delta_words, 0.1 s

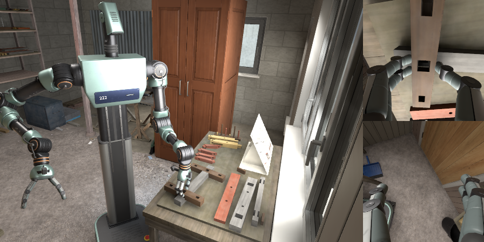R -557 716 770, 21 80 -56, -77 -21 -60, 126, tips 0 -75 146, 12 74 147, -12 74 147. L 36 845 1001, 0 100 -1, 56 1 83, 36, tips 0 27 145, 12 -26 147, -12 -26 146. Base. Camera 915, 1 40 92, 100 -3 0

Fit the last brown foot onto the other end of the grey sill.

R right 0 tipaway 0i500500500m500500500 L down 4 tipleft 1 close 15t500469487i500526491m500526489 B500500500
